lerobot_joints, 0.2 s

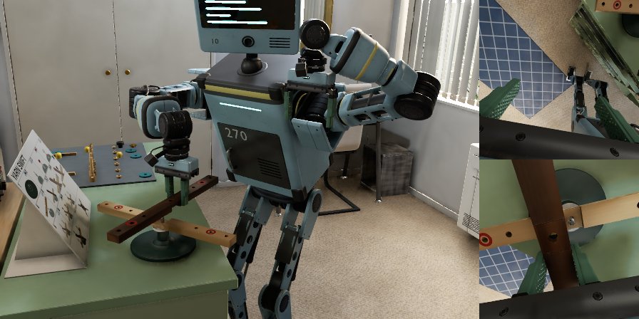R joints 117 -4 -91 66 -86 90 59, 520 76 136, 0 0 -100, 18 -98 0, 35. L joints 165 71 -99 118 -54 115 -126, 320 351 368, 0 -1 -100, 0 -100 1, 110. Torso joints 437. Base. Camera 1346 941 643, -75 -59 -31, -62 78 1
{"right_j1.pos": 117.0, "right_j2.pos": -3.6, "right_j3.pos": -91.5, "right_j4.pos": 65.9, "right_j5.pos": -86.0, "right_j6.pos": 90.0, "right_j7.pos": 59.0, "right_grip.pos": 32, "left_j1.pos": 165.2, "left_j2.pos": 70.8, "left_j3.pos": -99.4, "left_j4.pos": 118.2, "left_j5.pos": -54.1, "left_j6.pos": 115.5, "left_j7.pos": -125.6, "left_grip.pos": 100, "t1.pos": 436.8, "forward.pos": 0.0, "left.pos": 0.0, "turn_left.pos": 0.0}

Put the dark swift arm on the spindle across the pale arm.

{"right_j1.pos": 116.3, "right_j2.pos": -3.7, "right_j3.pos": -91.9, "right_j4.pos": 65.8, "right_j5.pos": -86.6, "right_j6.pos": 89.2, "right_j7.pos": 59.3, "right_grip.pos": 22, "left_j1.pos": 165.2, "left_j2.pos": 70.9, "left_j3.pos": -99.4, "left_j4.pos": 118.2, "left_j5.pos": -54.0, "left_j6.pos": 115.5, "left_j7.pos": -125.6, "left_grip.pos": 100, "t1.pos": 436.8, "forward.pos": 0.1, "left.pos": 0.0, "turn_left.pos": 0.0}
